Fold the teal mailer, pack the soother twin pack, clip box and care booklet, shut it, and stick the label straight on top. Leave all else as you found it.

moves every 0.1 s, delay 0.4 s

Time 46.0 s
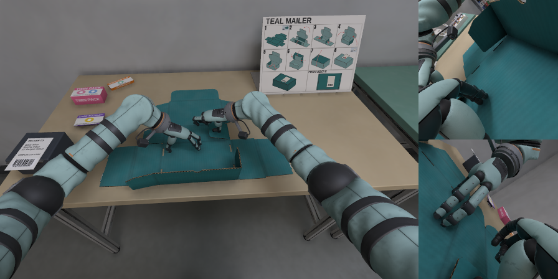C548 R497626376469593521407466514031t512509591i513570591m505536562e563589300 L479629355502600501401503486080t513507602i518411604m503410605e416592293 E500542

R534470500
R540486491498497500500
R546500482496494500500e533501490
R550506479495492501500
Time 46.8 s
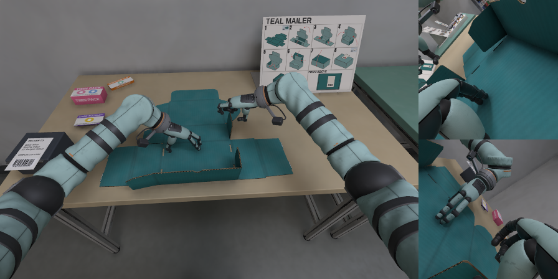C548 R520611372469593518406467511031t513509591i513570591m505536562e582587298 L479629355502600501401503486080t513507602i518411604m503410605e416592293 E500542

R547515479495492500500
R539528482495492500500
R527536486496493500500
R514525492497496500500
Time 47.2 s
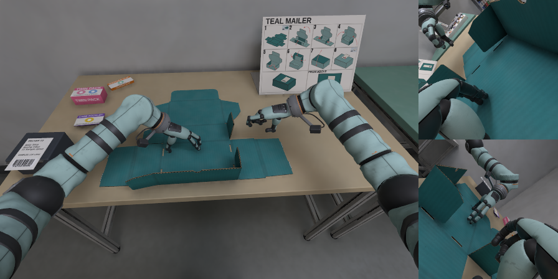C548 R542614362467594509406467502031t513509591i513570591m505536562e595588291 L479629355503600501401503486080t513507602i518411604m503410605e416592293 E500542

R504509497
hold
hold
hold
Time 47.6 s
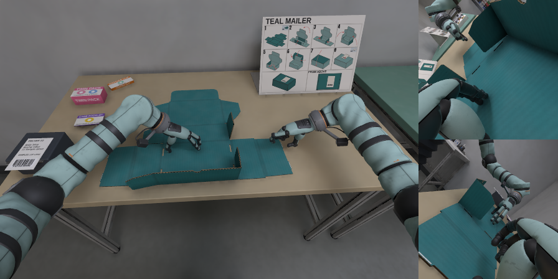C548 R559626354466594499406466494031t513509591i513570591m505536562e599589287 L479629355503600501401503486080t513507602i518411604m503411605e415592293 E500542

Lt501499501m500500501
hold
hold
hold
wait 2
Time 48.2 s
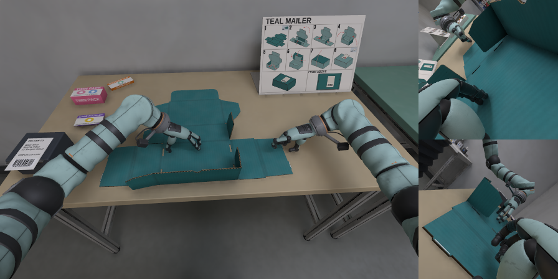C548 R560628353466594498406466493031t513509591i513570591m505536562e599589287 L479629355503600501401503486080t513507602i518411604m503411605e416592293 E500542

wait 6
R499502501500499496500 Lt502500500
R497506501501499492500
R496507501501500491500
R496506500500500492500
R495503500500500495500 Lm499499501
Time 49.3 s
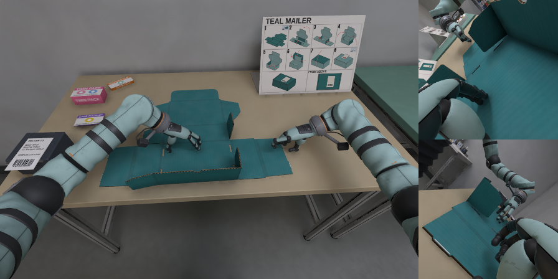C548 R560628353466594497406466493031t513509591i513570591m505536562e599589287 L479629355502600501401502486080t513507603i518411604m503410605e416592294 E500542

R494500500
R494499499
R495499499
R497500500 Lm500499500
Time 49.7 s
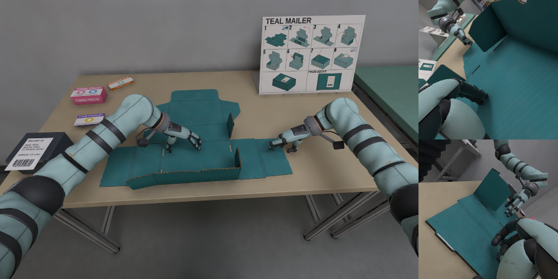C548 R559631353478597498403477492031t513509591i513570591m505536562e598589288 L479629355502600501401502486080t514507603i518411604m504411605e416592294 E500542

R498499500
R498494500
R498489500t499501500
R497484500500500499500
